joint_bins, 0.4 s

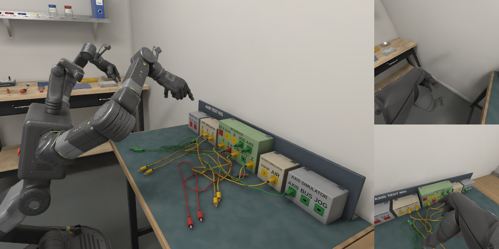R joints 149 46 -90 94 83 -93 99, 579 -229 283, 36 37 -85, 72 -70 0, 71, tips 15 -12 123, 15 105 124, 6 44 74, -10 41 66, -22 39 60. L joints 162 64 -90 114 90 -111 108, 439 314 271, 39 -27 -88, -56 -83 1, 14, tips 15 -26 125, 15 -67 125, 6 -43 74, -10 -40 66, -21 -39 60. Torso joints 118. Base. Camera 147 -1123 531, 44 83 -35, 89 -46 2

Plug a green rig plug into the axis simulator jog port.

108 130 119 158 102 137 170 118 128 144 129 128 115 129 128 128 128 128 128 128 128 128 128 128 128 128 128 128 128 128 37 128 128 128 128 128 128 128 128 128 128 128 128 128 128 128 128 128 128 128
